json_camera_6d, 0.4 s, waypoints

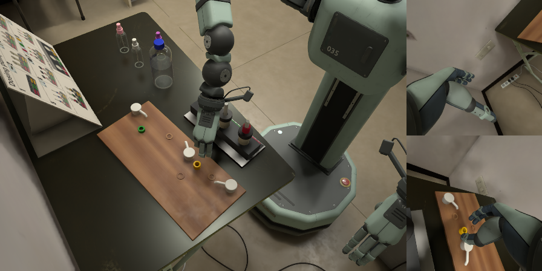R 14 28 866, -1 55 84, -29 80 -52, 31, tips 13 17 105, 20 61 105, 6 62 106, -9 34 56. L 302 184 619, -1 56 83, 73 -57 39, 81, tips 13 10 103, 18 -89 104, 3 -89 105, -11 -90 102. Base. Camera 827, 1 -56 -83
{"right": {"position": [0.014, 0.028, 0.866], "rotation": [0.956, 0.249, -0.151, -0.292, 0.800, -0.525], "gripper": 0.031, "thumb": [0.013, 0.017, 0.105], "index": [0.020, 0.061, 0.105], "middle": [0.006, 0.062, 0.106], "ring": [-0.009, 0.034, 0.056]}, "left": {"position": [0.302, 0.184, 0.619], "rotation": [-0.688, -0.607, 0.398, 0.726, -0.565, 0.393], "gripper": 0.081, "thumb": [0.013, 0.010, 0.103], "index": [0.018, -0.089, 0.104], "middle": [0.003, -0.089, 0.105], "ring": [-0.011, -0.090, 0.102]}, "base": [0.000, 0.000, 0.000]}

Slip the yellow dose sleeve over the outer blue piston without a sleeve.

{"right": {"position": [-0.016, 0.062, 0.889], "rotation": [0.928, 0.321, -0.191, -0.373, 0.771, -0.516], "gripper": 0.032, "thumb": [0.013, 0.017, 0.105], "index": [0.020, 0.060, 0.105], "middle": [0.006, 0.062, 0.106], "ring": [-0.009, 0.034, 0.056]}, "left": {"position": [0.302, 0.184, 0.619], "rotation": [-0.688, -0.607, 0.398, 0.726, -0.565, 0.393], "gripper": 0.081, "thumb": [0.013, 0.010, 0.103], "index": [0.018, -0.089, 0.104], "middle": [0.003, -0.089, 0.105], "ring": [-0.011, -0.090, 0.102]}, "base": [0.000, 0.000, 0.000]}
